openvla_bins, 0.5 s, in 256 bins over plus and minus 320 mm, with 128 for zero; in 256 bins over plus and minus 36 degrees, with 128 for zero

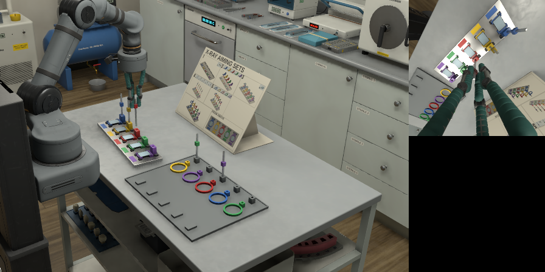R -257 -121 1925, -2 88 48, -50 -42 75, 16. Base. Camera 951, 2 -88 -47

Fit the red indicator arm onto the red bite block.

128 132 130 128 128 128 24 128 128 128
